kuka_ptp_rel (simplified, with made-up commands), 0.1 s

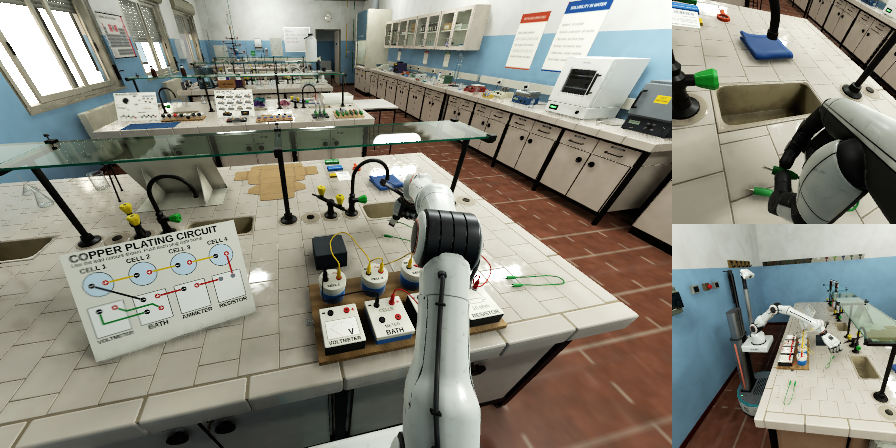R joints 22 44 65 -7 39 13, 839 -263 978, 14 24 -96, 75 -66 -6, 0, tips 25 52 155, 26 78 157, 9 64 89, -14 62 79, -31 60 72. Torso joints 516. Base. Camera 29 139 1599, 80 -15 -59, -18 -98 0

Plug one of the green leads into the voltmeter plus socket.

PTP_REL {A1 -0.71, A2 -2.71, A3 1.32, A4 -2.36, A5 -0.68, A6 -2.67}
SET_thumb({thumb_x 0.0, thumb_y 1.0, thumb_z 0.0})
SET_index({index_x 1.0, index_y -1.0, index_z 0.0})
